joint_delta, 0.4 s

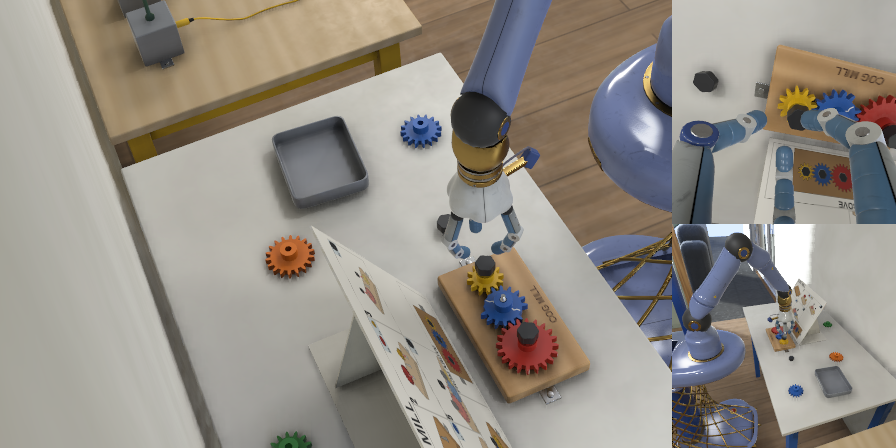R joints -2 32 27 114 -23 39 -41, 446 172 105, 1 0 -100, 9 100 0, 37, tips 0 -27 147, 23 13 147, -23 14 147. Torso joints 536. Base. Camera 671 1060 1300, -2 -63 -78, -98 17 -11

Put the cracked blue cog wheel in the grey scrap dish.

R359555444454516481735499t500501500i499500500m500499500 B500500500
